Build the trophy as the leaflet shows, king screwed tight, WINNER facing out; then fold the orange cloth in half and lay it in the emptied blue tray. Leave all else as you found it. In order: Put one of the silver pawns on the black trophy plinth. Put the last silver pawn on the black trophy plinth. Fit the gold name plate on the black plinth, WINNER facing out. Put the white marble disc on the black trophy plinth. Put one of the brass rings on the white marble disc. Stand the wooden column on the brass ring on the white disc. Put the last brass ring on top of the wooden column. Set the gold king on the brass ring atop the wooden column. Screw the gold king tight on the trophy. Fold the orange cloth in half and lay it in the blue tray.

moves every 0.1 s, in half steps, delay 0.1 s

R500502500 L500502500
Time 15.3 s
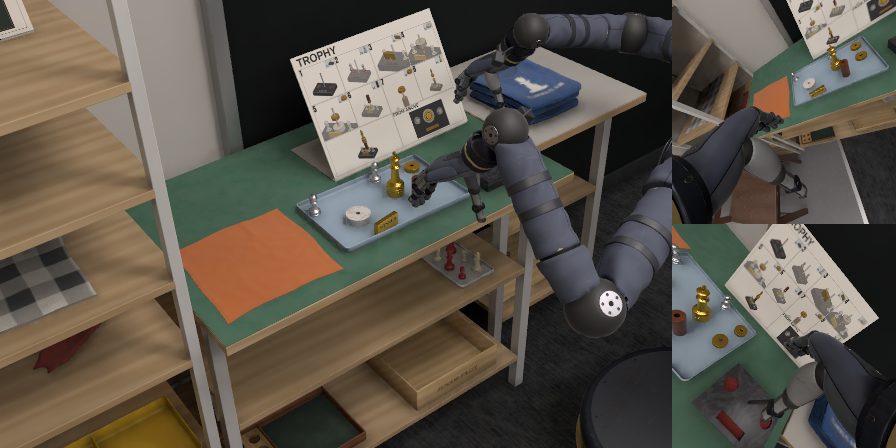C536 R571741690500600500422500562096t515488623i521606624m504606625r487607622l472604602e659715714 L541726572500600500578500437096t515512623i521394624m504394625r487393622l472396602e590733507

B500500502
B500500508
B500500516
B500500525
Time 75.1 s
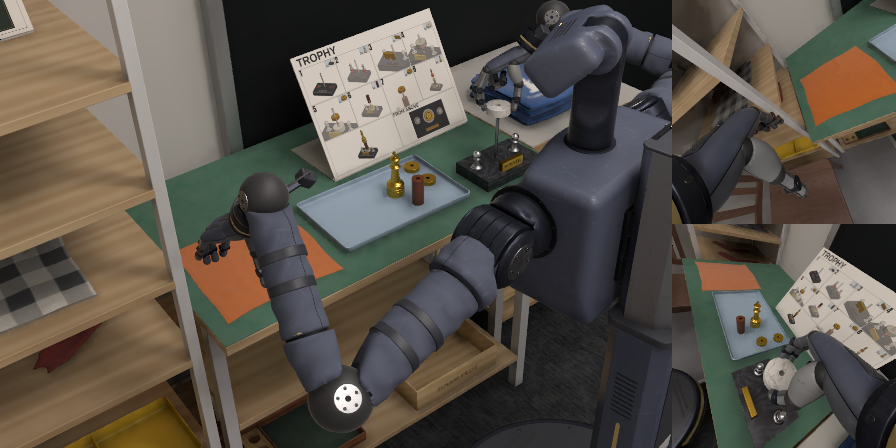C536 R580741687492594468403500523048t515514625i524576626m507577625r490543556l478542551e676714663 L450725535500600500570500429096t515512623i521394624m504394625r487393622l472396602e489733464

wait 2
R498506499
hold
R498508499
R498526499
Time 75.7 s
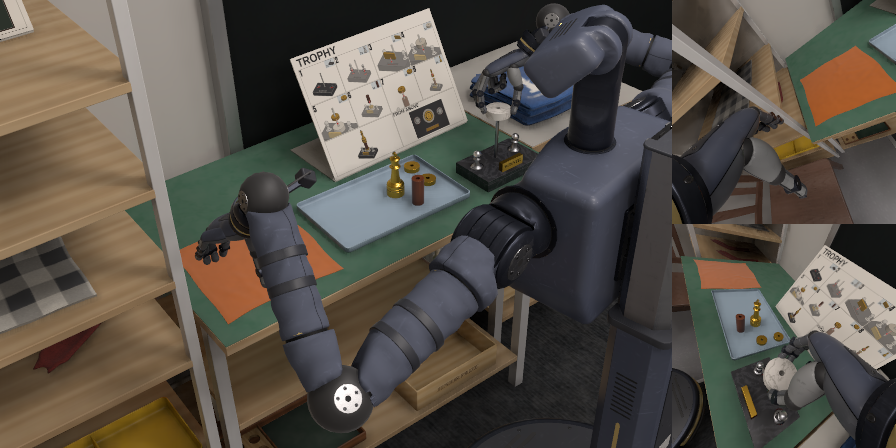C536 R580743687492594468403500523048t515514625i524576626m507577625r490543556l478542551e676714662 L450725535500600500570500429096t515512623i521394624m504394625r487393622l472396602e489733464

R498544499
R500554500
R500556500
R498556499
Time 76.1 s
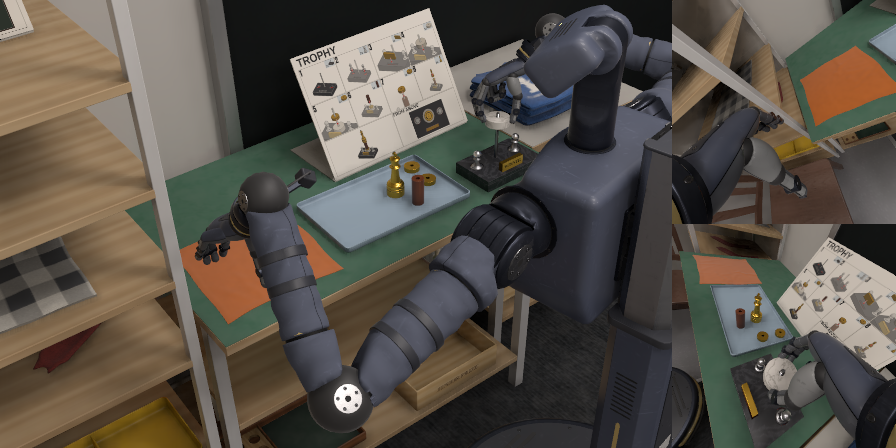C536 R580750687492594467403500523048t515514625i524576626m507577625r490543556l478542551e677715662 L450725535500600500570500429096t515512623i521394624m504394625r487393622l472396602e489733464

R498556499
R498556499
R500556500
R500552500
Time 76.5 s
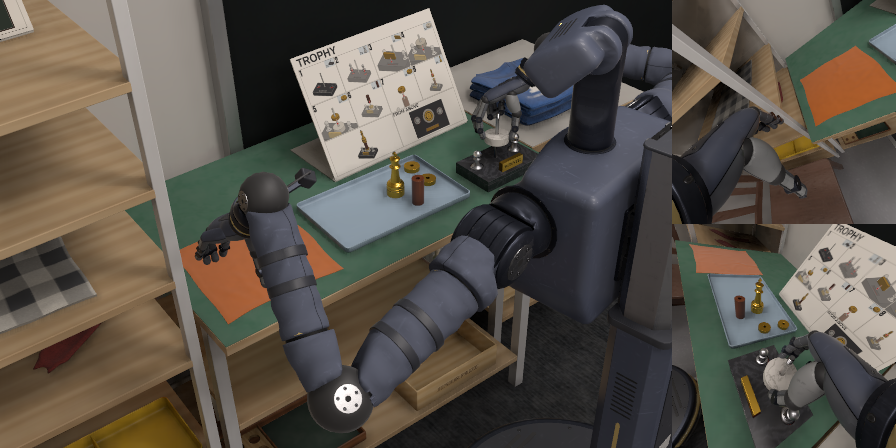C536 R580761687492594467403500523048t515514625i524576626m507577625r490543556l478542551e677716661 L450725535500600500570500429096t515512623i521394624m504394625r487393622l472396602e489733464

R498546499
R498536499
R498526499
R498516499
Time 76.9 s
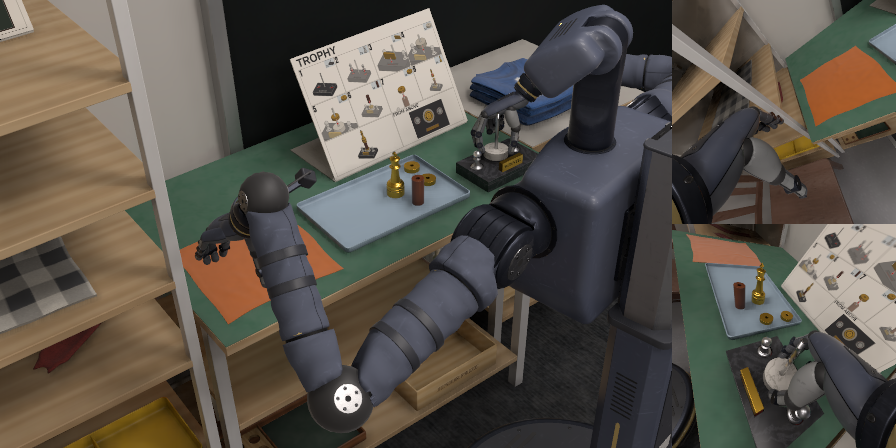C536 R580770687492594467403500523048t515514625i524576626m507577625r490543556l478542551e677718661 L450725535500600500570500429096t515512623i521394624m504394625r487393622l472396602e489733464

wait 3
Rt501512499i499494499m500494499
Rt499500500i500499500m500499500
Rt500498500i500502500m500501500
Rt500498500i500503500m500503500
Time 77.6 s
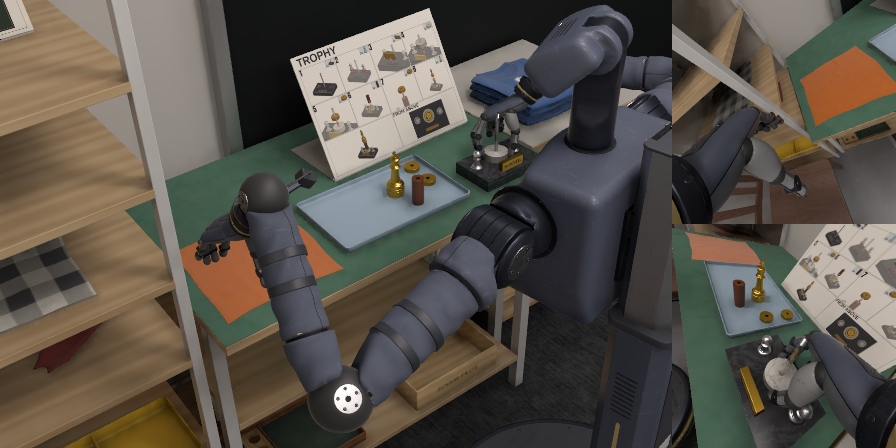C536 R580771687492594468403500523049t515513625i524576626m507577625r490543556l478542551e677719661 L450725535500600500570500429096t515512623i521394624m504394625r487393622l472396602e489733464

R500508500t500497500i500504500m500504500
Rt500494500i500509500m500508500r500499502l500499501
Rt500496500i500507500m500509501r501496503l501498505
Rm500510501r500499505l500498503
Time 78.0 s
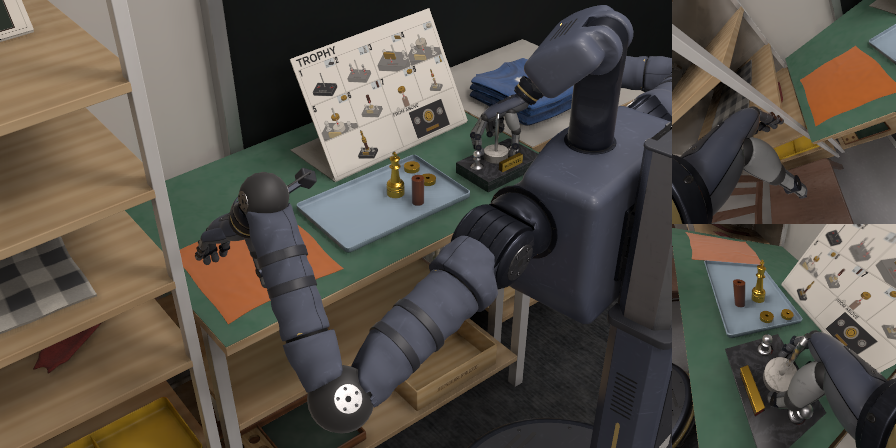C536 R581771687492594468403500523057t515509625i524581626m507580624r490543556l478542551e677719661 L450725535500600500570500429096t515512623i521394624m504394625r487393622l472396602e489733464

Rt500501500r500499504l501498505
Rm499506501r500501505l501499504
R499492504r500499505l501499504
R500466513
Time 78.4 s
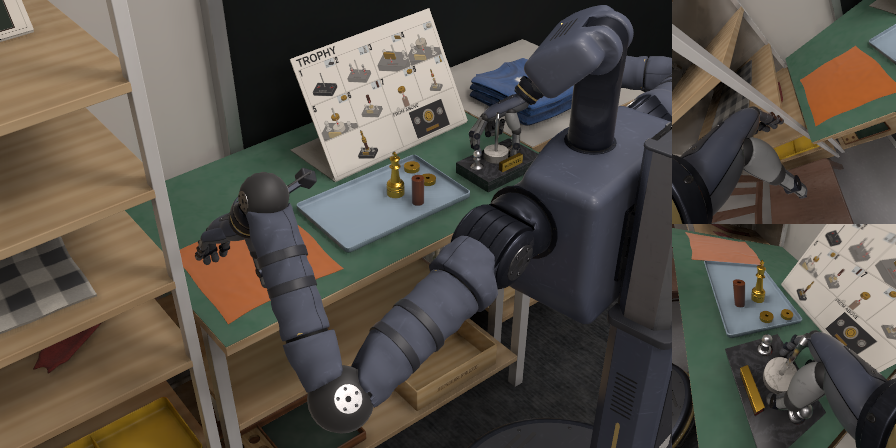C536 R581771687492594468403500523065t515507625i524586626m507587625r490541562l479539557e677719661 L450725535500600500570500429096t515512623i521394624m504394625r487393622l472396602e489733464

R501460516m500499500r500500502l500500502
R499480507m500496500r500500501
Rr500500501
hold
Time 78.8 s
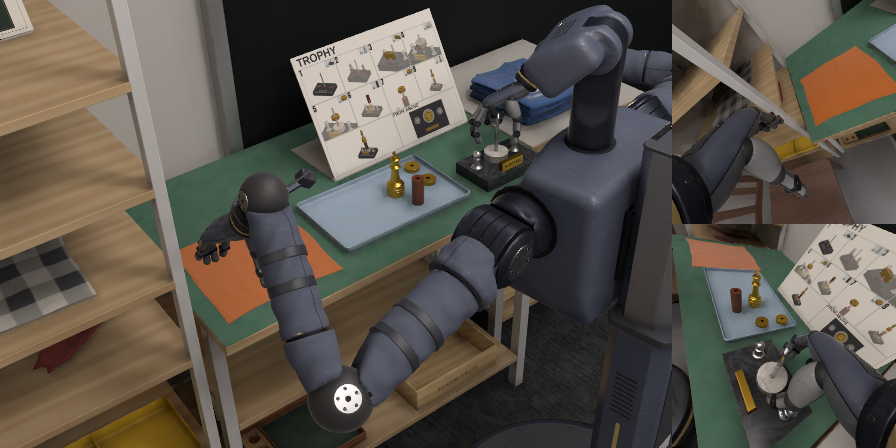C536 R581764689492594468403500523065t515507625i524586626m506589626r490540565l479539559e677718662 L450725535500600500570500429096t515512623i521394624m504394625r487393622l472396602e489733464

hold
Rt500499500i499501500m500499499
Rt501495500i498506500m499486495
Rt501488500i495513500m499466479
Rt501484499i494516499m500461461
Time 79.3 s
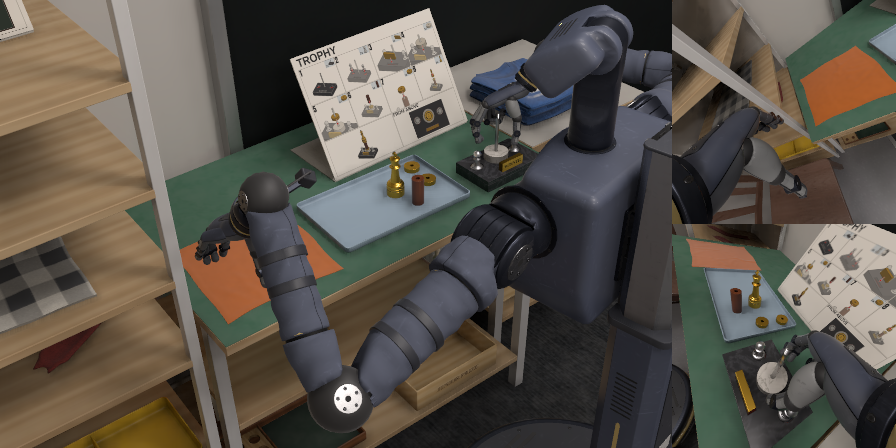C536 R581764689492594468403500523064t515505625i522590626m505578623r490540566l479539560e677718662 L450725535500600500570500429096t515512623i521394624m504394625r487393622l472396602e489733464

Rt500485498i494513498m501473459
hold
Ri498502499m501497490
Rm500499494
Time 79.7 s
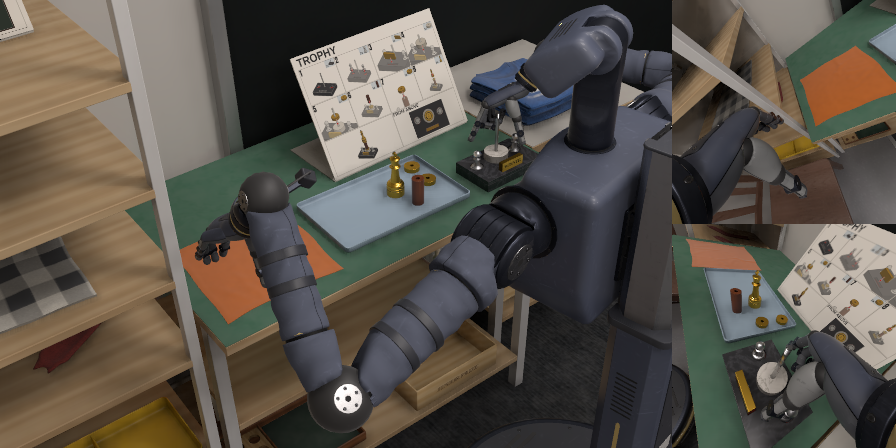C536 R581764689492594468403500523071t515488623i516605624m506544579r490540566l479539560e677718662 L450725535500600500570500429096t515512623i521394624m504394625r487393622l472396602e489733464

hold
R500488500t500513501i500493501
R500460500t500516502i500488501
R498432499t500515501i500489500e500482503
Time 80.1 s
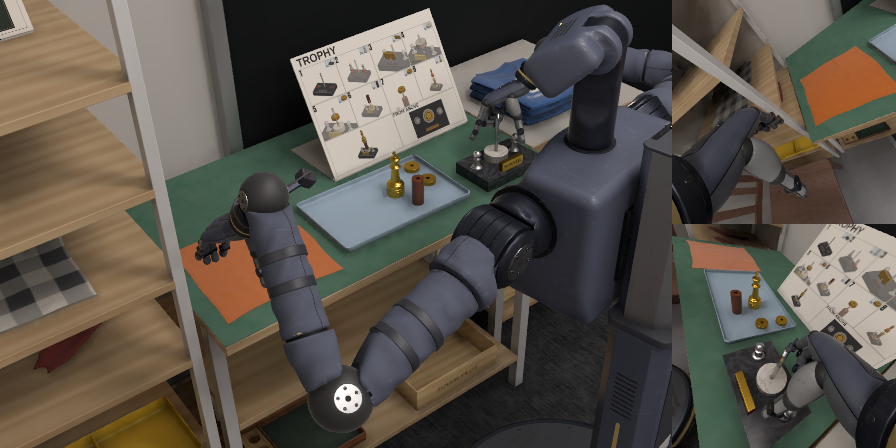C536 R581761690492594467403500524062t515494624i515598626m506543575r490540566l479539560e677718662 L450725535500600500570500429096t515512623i521394624m504394625r487393622l472396602e489733464

R497412498t500512500
R484408498t500511500i500493499
R463422499t500511500i500488500
R439462501t500504500i500488500
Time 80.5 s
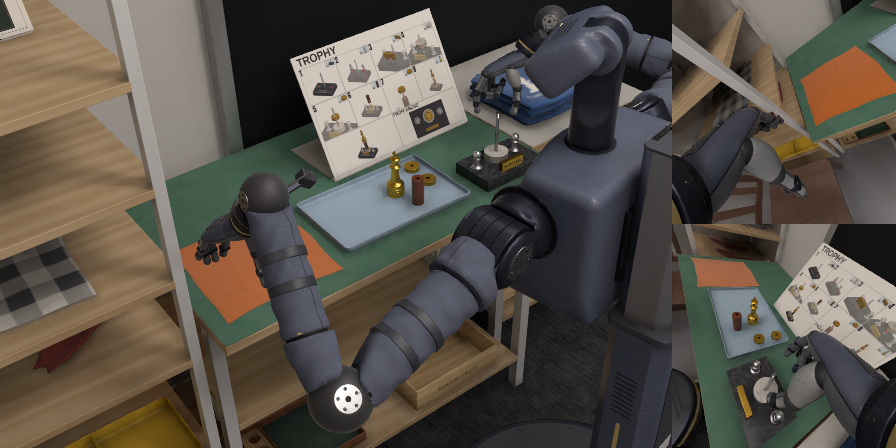C536 R579742689492594468403500523040t515510625i516587625m506543575r490540566l479539560e675715663 L450725535500600500570500429096t515512623i521394624m504394625r487393622l472396602e489733464

R422516500t500503500i500495500
R413556498t500502500i500497500
R413570498
R416574498t500500499i500497500
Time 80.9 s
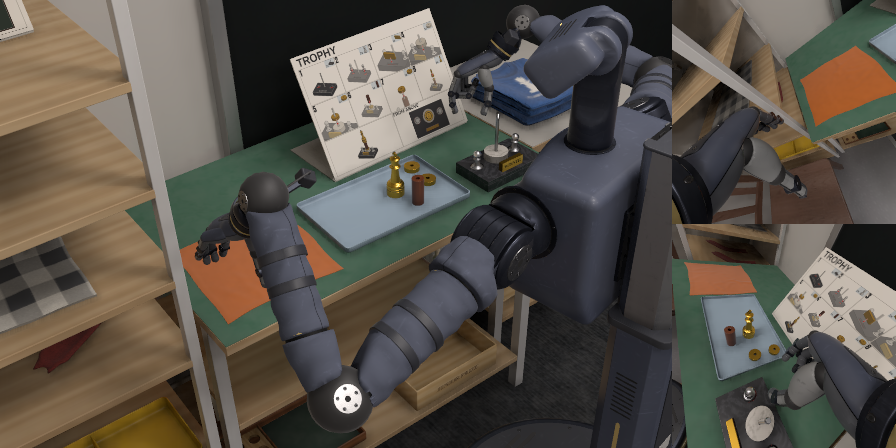C536 R562745690493594467403500523031t515515625i516578625m506543575r490540566l479539560e661722670 L450725535500600500570500429096t515512623i521394624m504394625r487393622l472396602e489733464

R416574498500500500500t500508499i500491499m500501498r500500498l500500498e435530513
R416574498t500501500i499500500m500501500r500500501l501500500
R417572499r500500501
R423570498m500500501r500500501l500500501
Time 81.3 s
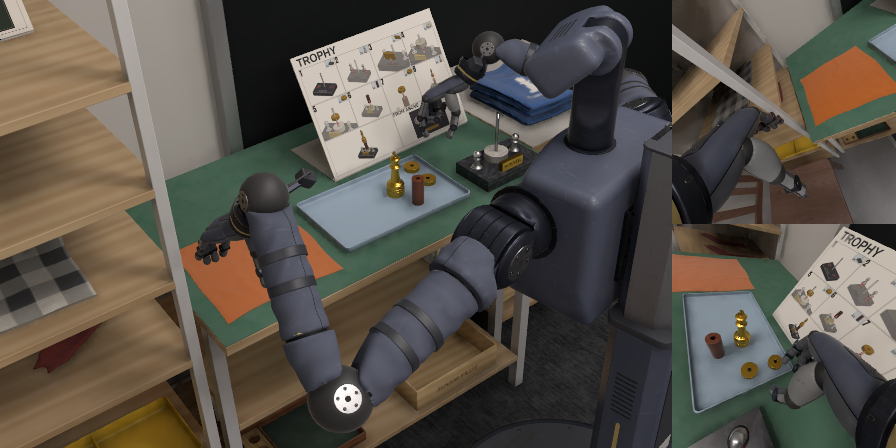C536 R544760689493594467403501523025t515519624i515574625m506544574r490540566l479539559e646729673 L450725535500600500570500429096t515512623i521394624m504394625r487393622l472396602e489733464

R432562500i500502500
R452546500
R477524500
hold
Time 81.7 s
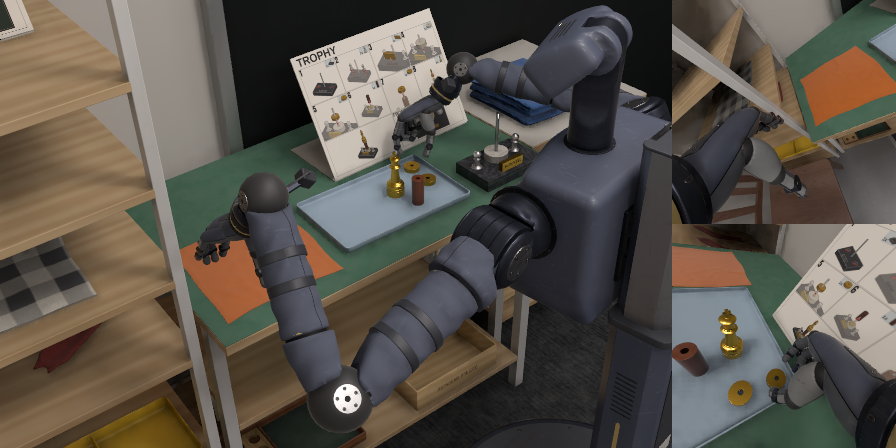C536 R532770690493594467403501523029t515517625i515577625m506544574r490540566l478539560e633735673 L450725535500600500570500429096t515512623i521394624m504394625r487393622l472396602e489733464

hold
hold
hold
R498524499499500502500
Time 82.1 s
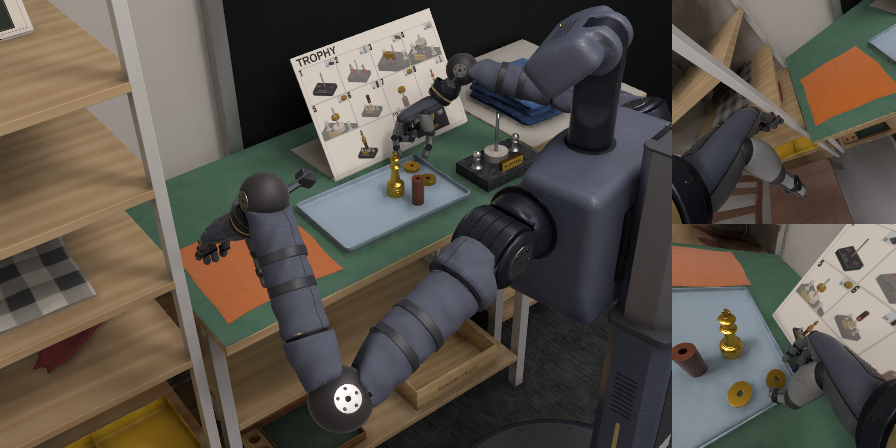C536 R532770690492594467403500523029t515517625i515577625m506544574r490540566l478539560e632735672 L450725535500600500570500429096t515512623i521394624m504394625r487393622l472396602e489733464

R498540499
R498546499
R498538499
R500526500
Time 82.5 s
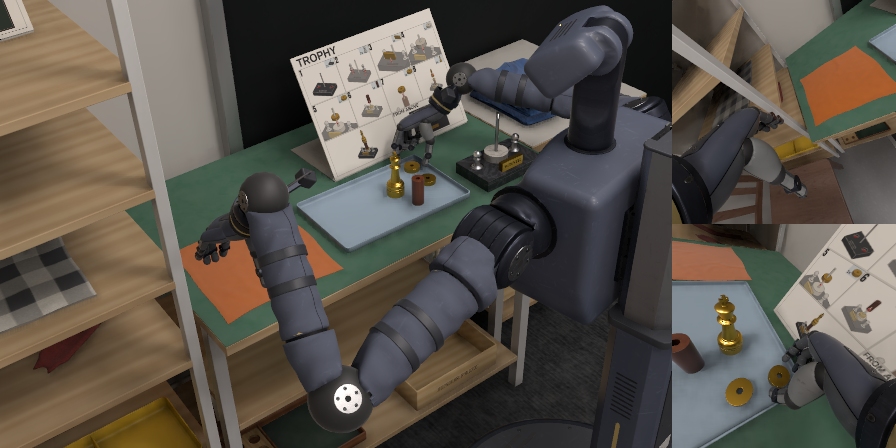C536 R532776689492594466403500523029t515517625i515577625m506544574r490540566l478539560e633738672 L450725535500600500570500429096t515512623i521394624m504394625r487393622l472396602e489733464

hold
hold
hold
Rt500506500i500495500
R498506499
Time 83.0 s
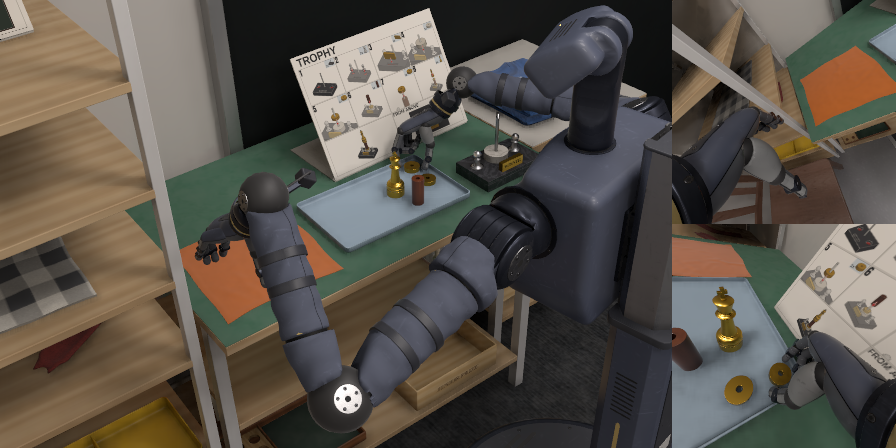C536 R532778690492594467403500523029t515517625i515577625m506544574r490540566l478539560e633739671 L450725535500600500570500429096t515512623i521394624m504394625r487393622l472396602e489733464

Ri500495500
Rt500505500i500495500
Ri500495500
Rt500501500i500499500
Rt500509498i501491498m500500499r500500499l501500499
Rt501517496i502484496m500500497r500500497l501500497
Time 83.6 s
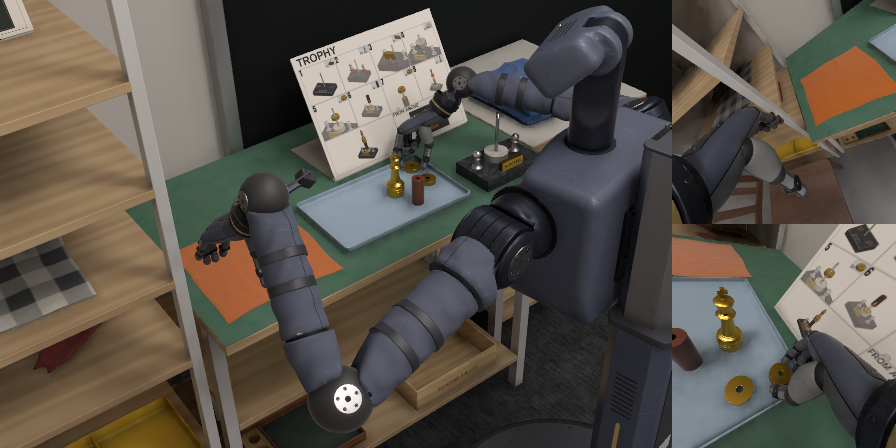C536 R532778690492594467403500523021t516522625i515572626m506544574r490540566l478539560e633739671 L450725535500600500570500429096t515512623i521394624m504394625r487393622l472396602e489733464

Rt501522494i502479494
Rm500500497r500500497l501500497
Rt502522494i503478494m500500497r500500497l501500497
Rm500500497r500500497
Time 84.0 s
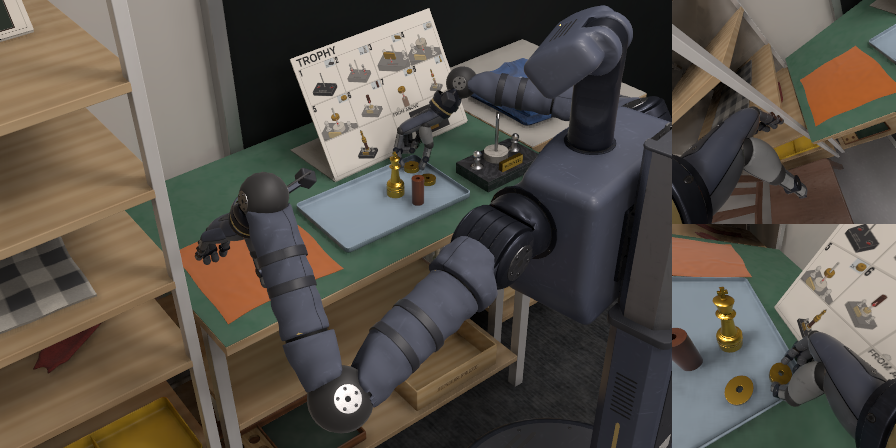C536 R532778689492594467403500523018t515524624i514571625m506544571r490540563l479539557e633739671 L450725535500600500570500429096t515512623i521394624m504394625r487393622l472396602e489733464

Rm500500497r500500497l500500498
Rm500500497r500500497l500500498
hold
Rm500500497r500501498l500501498
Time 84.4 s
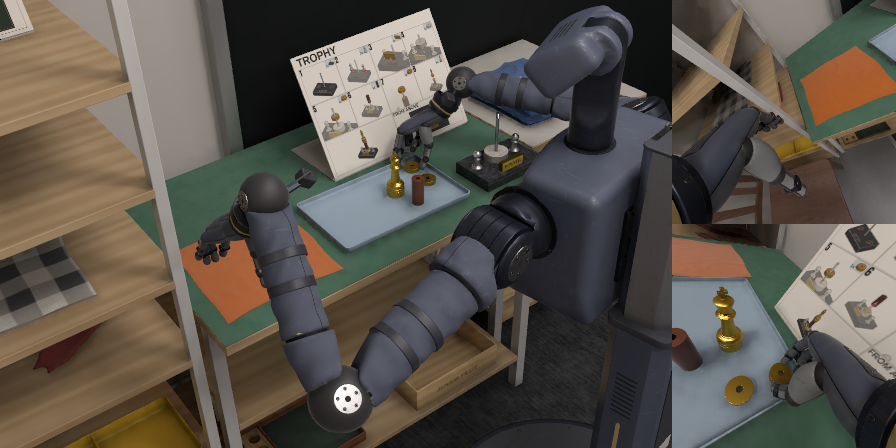C536 R532778689492594467403500523018t515524624i515570625m506544567r490540559l479539554e633739671 L450725535500600500570500429096t515512623i521394624m504394625r487393622l472396602e489733464

hold
R500490500
R500462500m500501498r499501499l500501499
R516438499500506500500
R542428497500516500500
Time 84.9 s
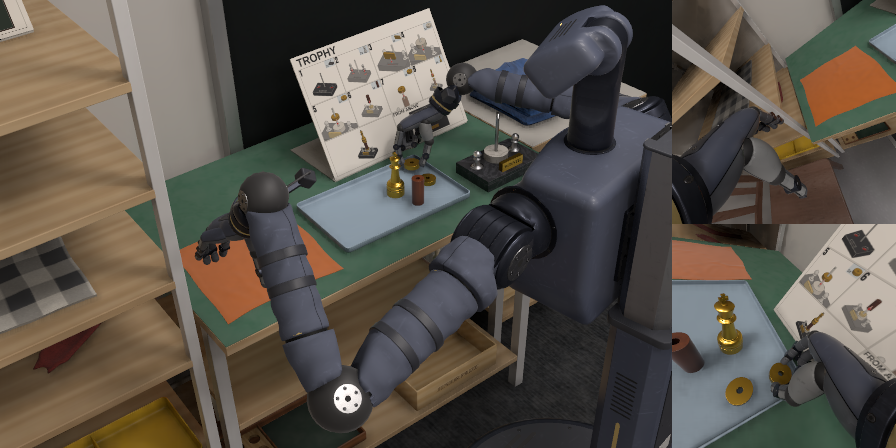C536 R532774690492594466403500523018t515524624i515570625m506544564r490541558l479540552e633737672 L450725535500600500570500429096t515512623i521394624m504394625r487393622l472396602e489733464

R569430495500524500500r500501499l500501499
R585436495500528500500e599454496
R590444494500530500500e607450486
R590448494498532499500
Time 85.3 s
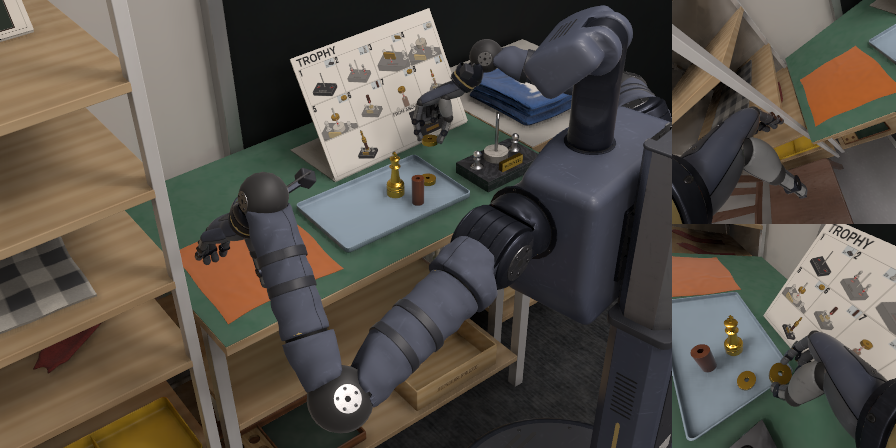C536 R545758689486594469408499539018t515524624i515570625m506545563r490542556l478542551e649729672 L450725535500600500570500429096t515512623i521394624m504394625r487393622l472396602e489733464

R590446494498532499500
R590446494498532499500
R590446494498532499500
R590446494498532499500
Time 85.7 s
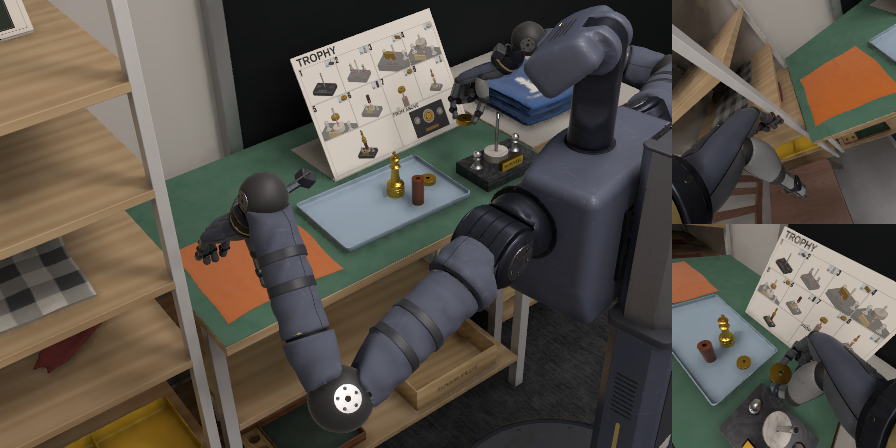C536 R565745688479594473420500560018t515524624i515570625m506545563r490542556l478542551e670718666 L450725535500600500570500429096t515512623i521394624m504394625r487393622l472396602e489733464

R575468495500526500500
R546504495500516500500
R521524499498508499500
hold
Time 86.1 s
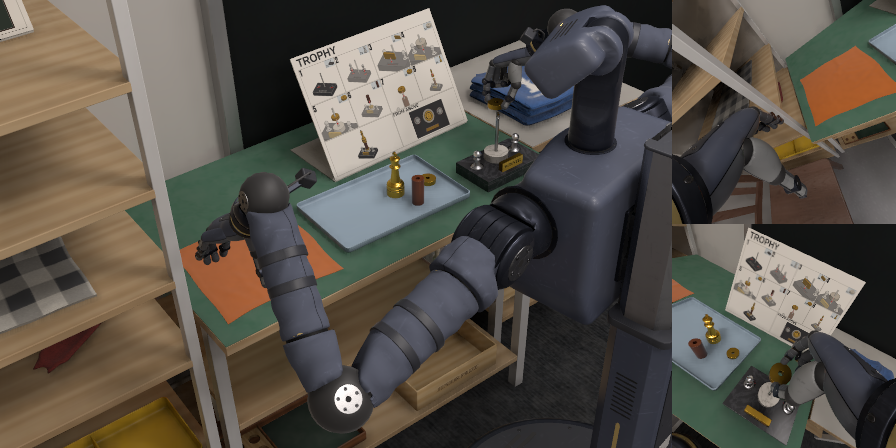C536 R580738687474594478433499574018t515524624i515570625m506545563r490542556l478542551e685706656 L450725535500600500570500429096t515512623i521394624m504394625r487393622l472396602e489733464

hold
hold
hold
R498512499
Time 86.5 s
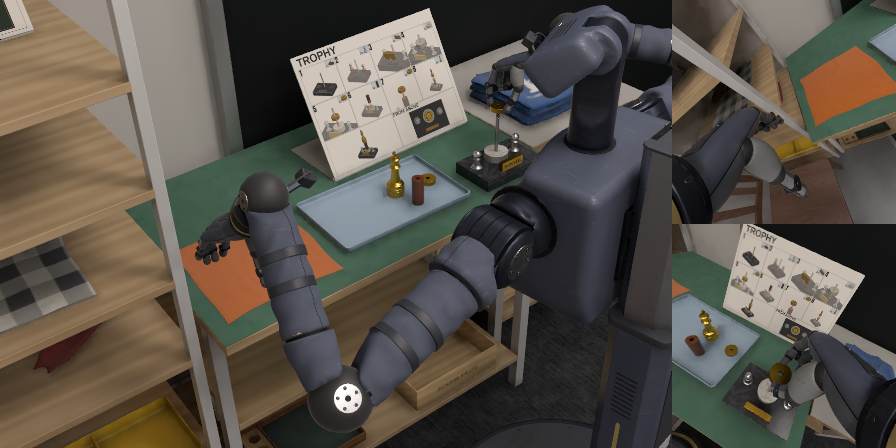C536 R581740687474594477434500575018t515524624i515570625m506545563r490542556l478542551e686705655 L450725535500600500570500429096t515512623i521394624m504394625r487393622l472396602e489733464

R497520498
R497522498
R498518499t503522494r500501499
R498514499
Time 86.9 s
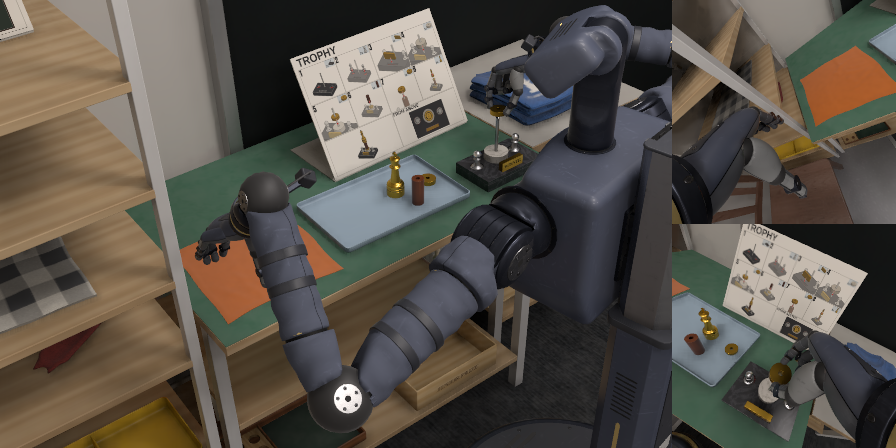C536 R581742687474594477434500575018t515524624i515570625m506545563r490542556l478542551e686705655 L450725535500600500570500429096t515512623i521394624m504394625r487393622l472396602e489733464

hold
hold
hold
R500526500
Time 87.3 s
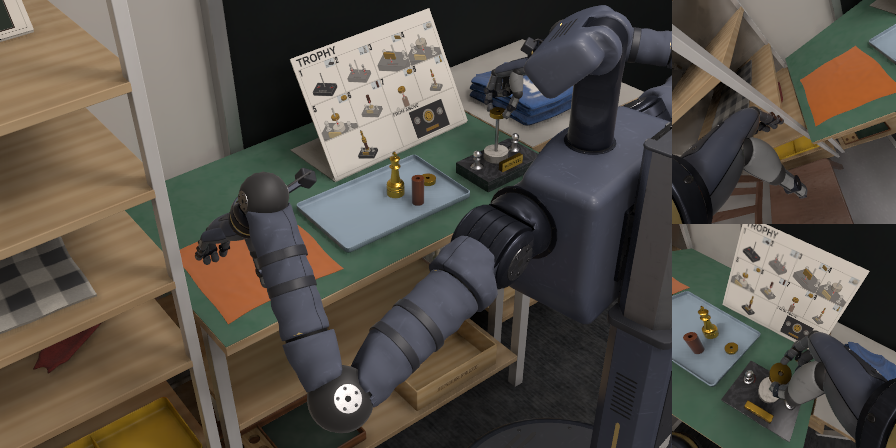C536 R581743687474594477434500575018t515524624i515570625m506545563r490543556l478542551e686705655 L450725535500600500570500429096t515512623i521394624m504394625r487393622l472396602e489733464

R498546499
R498558499
R498558499
R498558499
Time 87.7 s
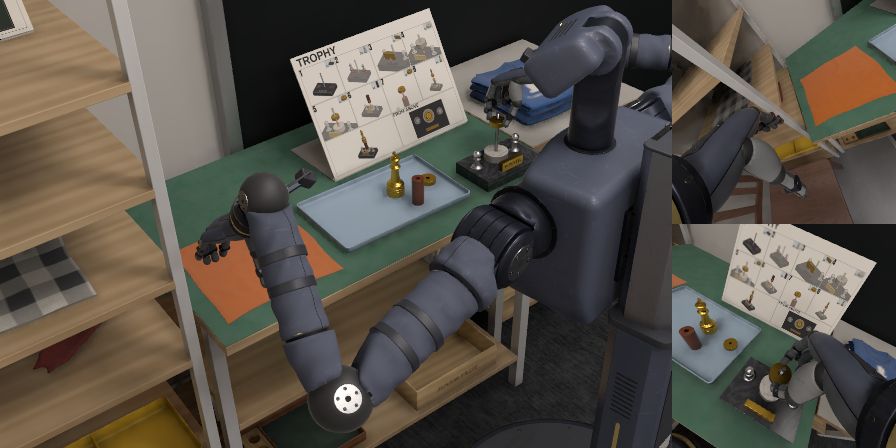C536 R581750687475594477434500575018t516524624i515570625m506545563r490543556l478542551e686706655 L450725535500600500570500429096t515512623i521394624m504394625r487393622l472396602e489733464

R498558499
R500556500
R500550500
R498538499
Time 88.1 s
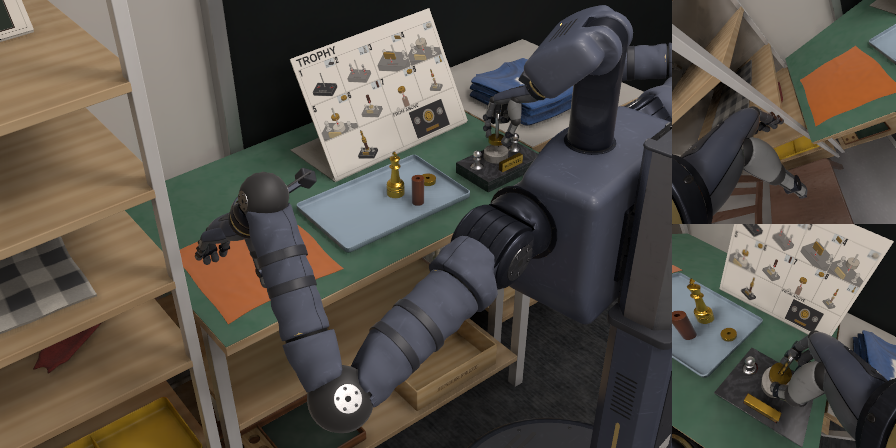C536 R581762687474594477434500575018t516524624i515570625m506545563r490543556l478542551e686707655 L450725535500600500570500429096t515512623i521394624m504394625r487393622l472396602e489733464

R498526499
R498516499
hold
hold
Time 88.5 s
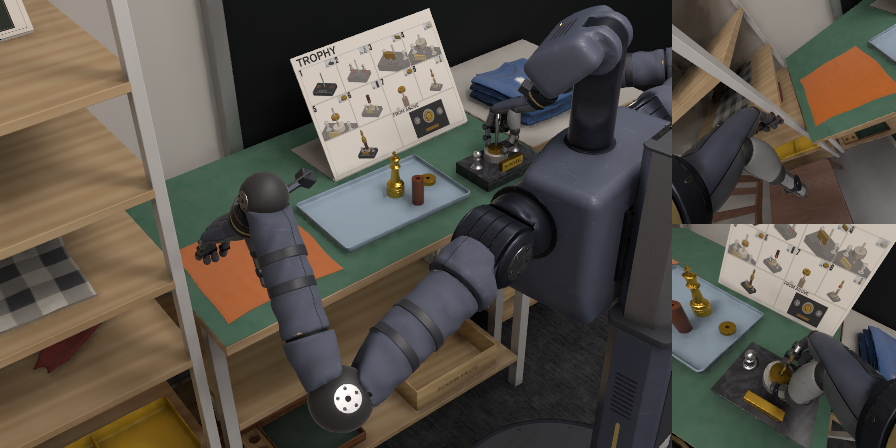C536 R581767687474594477434500575018t516524624i515570625m506545563r490543556l478542551e685708656 L450725535500600500570500429096t515512623i521394624m504394625r487393622l472396602e489733464

hold
Rt502511498i501489498
Rt500501500i500500501
Rt500498500i500501500
Rt500497500i500502500
Rt500496500i500503499
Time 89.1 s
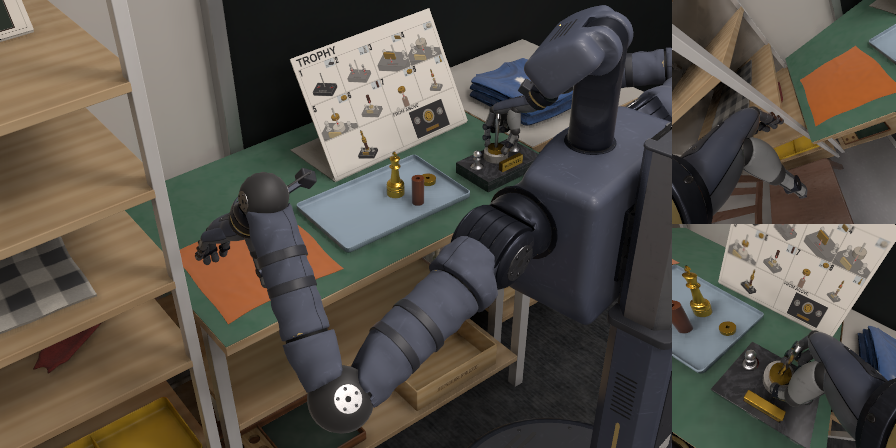C536 R581767687474594477434500575021t516522625i515572626m506545563r490543556l478542551e685708656 L450725535500600500570500429096t515512623i521394624m504394625r487393622l472396602e489733464

Rt500492500i500508500m500499503r500499502l500499501
Rt500494500i500509500m500500506r500498506l501498505
Rm500500506r500499504l500499504
Ri500501500m500500506r500499503l501498504
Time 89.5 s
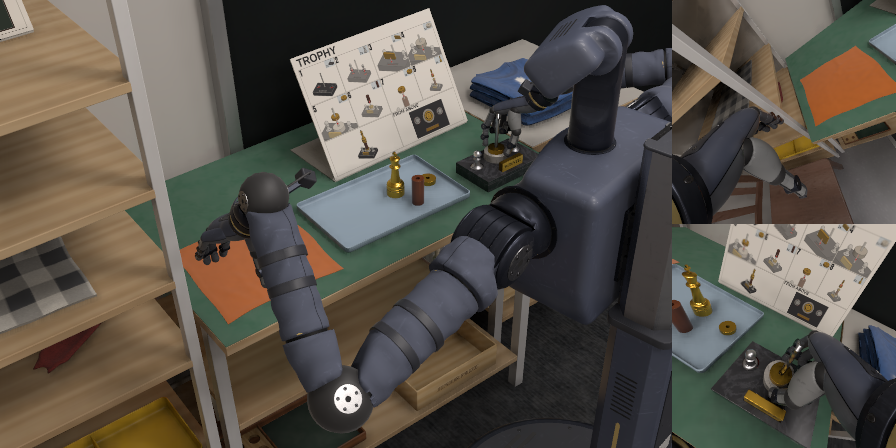C536 R581767687474594477434500575032t515515625i515580626m506544567r490541559l478540553e685708656 L450725535500600500570500429096t515512623i521394624m504394625r487393622l472396602e489733464

Ri500498500m500499505r500499505l500499504
R500490500m500499504l501499504
R500466500m500500503r500500504
R498462499l500500502
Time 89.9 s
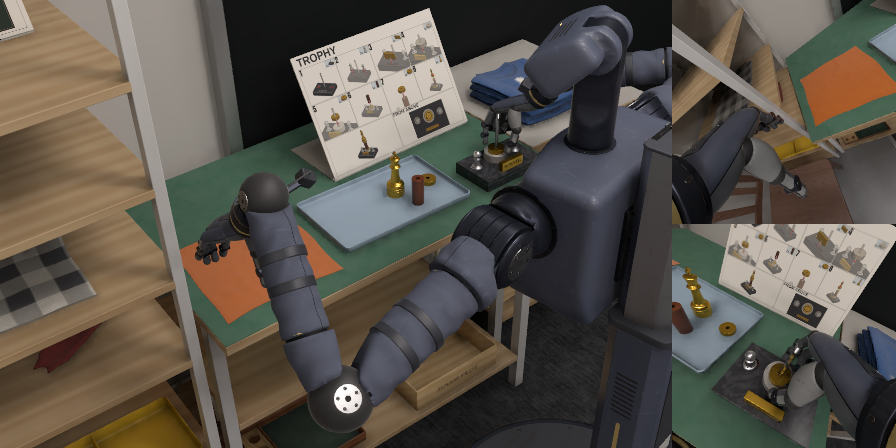C536 R581765687474594477434500575031t515515625i515579626m506543573r490540565l479539558e685708656 L450725535500600500570500429096t515512623i521394624m504394625r487393622l472396602e489733464

R497482498r500500501
R498500499
hold
hold
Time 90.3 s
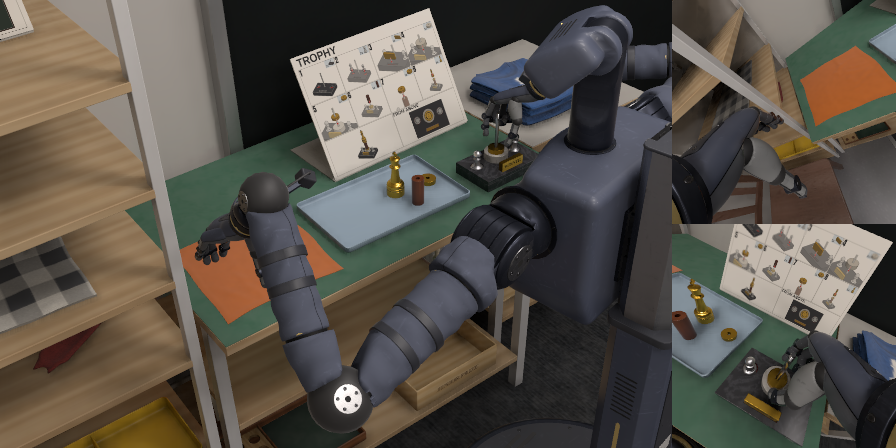C536 R581760687474594477434500575032t515515625i515579626m506544574r490540566l478539560e686706655 L450725535500600500570500429096t515512623i521394624m504394625r487393622l472396602e489733464

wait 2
Rt499497500i500504500m500500504
Rt499489501i503513501m499505523
Rt500480500i505520500m499528544
Rt500477498i507519499m500551544
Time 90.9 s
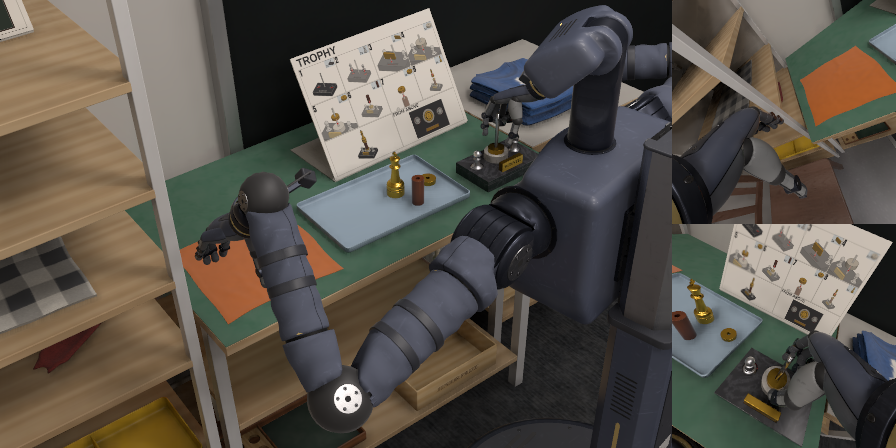C536 R581760687474594477434500575037t515511625i516584626m506543581r490540566l478539560e686706655 L450725535500600500570500429096t515512623i521394624m504394625r487393622l472396602e489733464

Rt500483498i506512499m501552527
Rt500491498i504508498m502538508
Rm501518500
hold
